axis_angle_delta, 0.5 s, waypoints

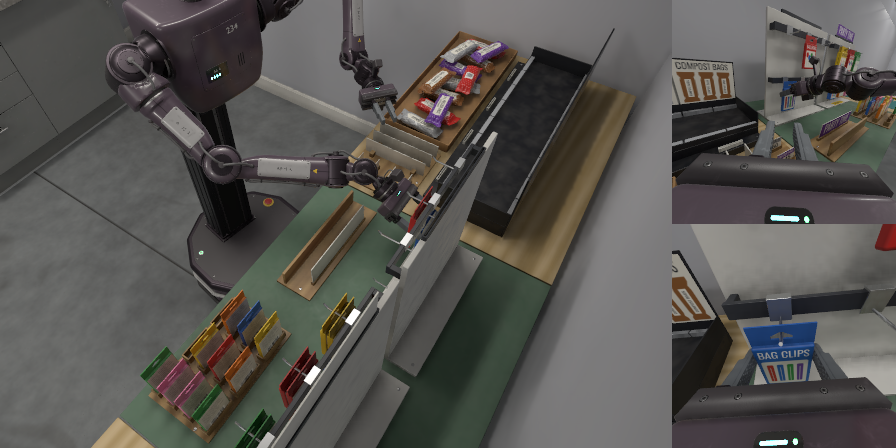R 740 119 143, 89 17 -42, 18 -98 0, 76. L 434 326 179, 87 -50 -6, -50 -87 0, 26. Base. Camera 1084 -567 1153, -41 42 -81, 72 69 0

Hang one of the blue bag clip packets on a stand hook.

right position: 1.8 0.3 -0.2; rotation: 0.25 0.80 0.54 0.1; gripper: 7.3
left position: 0.0 0.0 0.0; rotation: 0.94 -0.01 -0.34 0.1
base: 0.0 0.0 0.0
